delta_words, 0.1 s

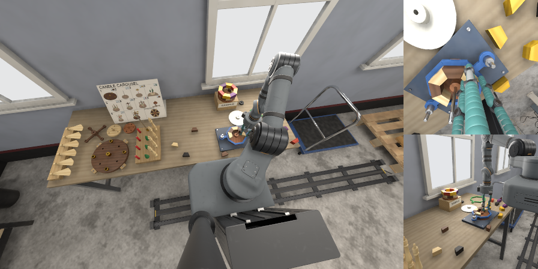R 315 872 468, 0 100 -1, 99 0 16, 38. Base. Camera 938, 0 89 46, 100 0 0

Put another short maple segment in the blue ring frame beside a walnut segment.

R down 1 tipaway 0 close 38 B500500500
